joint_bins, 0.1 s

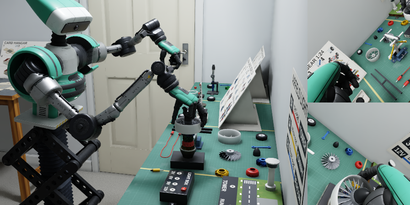R joints 55 14 -19 92 15 -98 19, 625 -172 165, 0 -1 -100, 100 -2 0, 92, tips 15 -7 124, 24 101 126, 6 99 125, -10 40 63, -21 40 57. L joints 90 68 -58 120 78 -82 35, 482 216 268, 1 -1 -100, -97 26 -1, 10, tips 17 -29 106, 18 -65 108, 6 -43 74, -10 -40 66, -22 -39 60. Torso joints 235. Base. Camera 818 -1402 617, -24 93 -29, 97 24 -2

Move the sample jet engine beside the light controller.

128 128 128 128 128 128 128 204 128 128 128 128 128 128 128 128 128 128 128 127 128 128 127 128 128 128 128 128 128 128 27 128 128 128 128 128 128 128 128 128 128 128 128 128 128 128 128 128 128 128
